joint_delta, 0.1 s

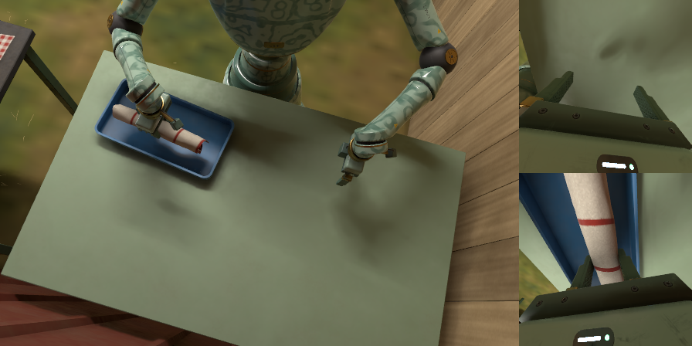R joints 15 36 -9 115 159 151 74, 378 -328 108, 0 1 -100, 92 -39 0, 43. L joints 58 38 -67 90 98 -105 -28, 478 213 85, -3 -5 -100, 95 -30 -1, 110. Torso joints 385. Base. Camera 866 -109 1250, -29 6 -95, 1 100 6

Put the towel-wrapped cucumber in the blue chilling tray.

R498509511489508502485494 L500500500501500500500500 B500500500
